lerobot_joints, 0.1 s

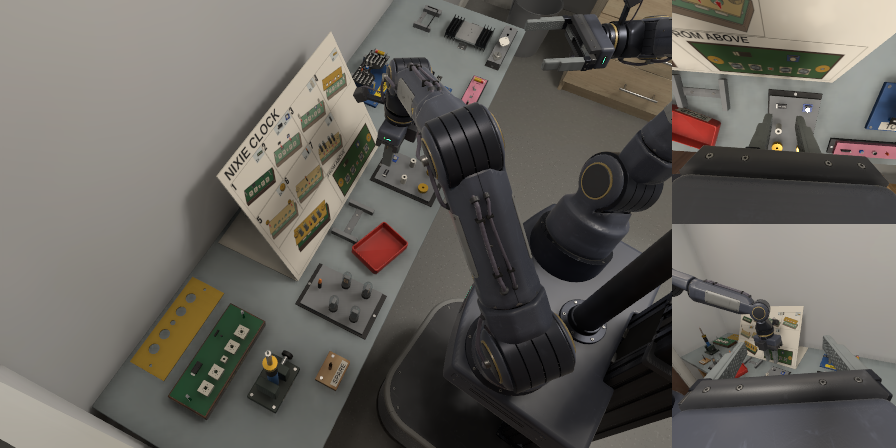R joints 41 -11 -20 125 68 89 52, 326 -316 1110, 76 64 -7, 64 -76 -5, 110. L joints -33 54 4 76 -21 64 57, 477 -79 880, 0 0 -100, 17 -99 0, 33. Torso joints 454. Camera 183 595 1759, 27 -44 -86, -80 -60 5
{"right_j1.pos": 41.1, "right_j2.pos": -11.5, "right_j3.pos": -20.4, "right_j4.pos": 125.2, "right_j5.pos": 67.8, "right_j6.pos": 89.1, "right_j7.pos": 51.6, "right_grip.pos": 100, "left_j1.pos": -33.3, "left_j2.pos": 53.9, "left_j3.pos": 3.7, "left_j4.pos": 76.4, "left_j5.pos": -21.4, "left_j6.pos": 63.5, "left_j7.pos": 57.5, "left_grip.pos": 30, "t1.pos": 454.0}

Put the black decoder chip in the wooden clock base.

{"right_j1.pos": 41.1, "right_j2.pos": -11.5, "right_j3.pos": -20.4, "right_j4.pos": 125.2, "right_j5.pos": 67.8, "right_j6.pos": 89.1, "right_j7.pos": 51.6, "right_grip.pos": 100, "left_j1.pos": -32.3, "left_j2.pos": 56.0, "left_j3.pos": 3.0, "left_j4.pos": 78.2, "left_j5.pos": -22.1, "left_j6.pos": 59.4, "left_j7.pos": 57.5, "left_grip.pos": 30, "t1.pos": 454.0}
